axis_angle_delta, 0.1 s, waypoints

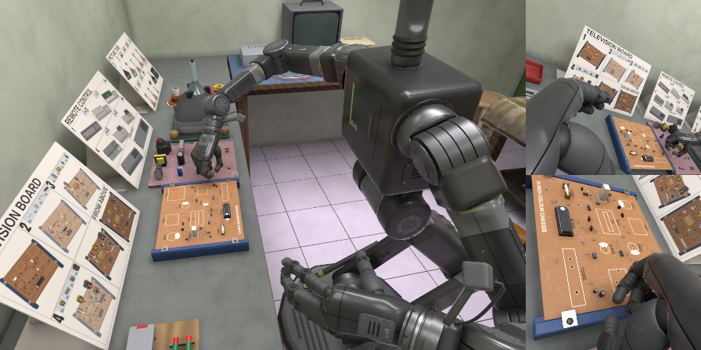R 445 -223 41, -13 10 -99, 60 80 0, 6, tips 18 32 106, 18 62 107, 6 44 74, -10 40 66, -21 39 59. L 276 351 281, 9 -96 -27, -99 -8 -7, 96, tips 15 12 123, 21 -106 124, 4 -106 125, -13 -107 122, -28 -104 102. Base. Camera 414 658 685, -11 -79 -60, -99 15 -1

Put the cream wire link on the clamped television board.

right position: -0.1 -2.1 0.1; rotation: -0.03 0.00 -1.00 9.9; gripper: 0.7; thumb: 0.0 0.0 0.0; index: 0.0 0.0 0.0; middle: 0.0 0.0 0.0; ring: 0.0 0.0 0.0; little: 0.0 0.0 0.0
left position: 0.1 0.0 0.0; thumb: 0.0 0.0 0.0; index: 0.0 0.0 0.0; middle: 0.0 0.0 0.0
base: 0.0 0.0 0.0
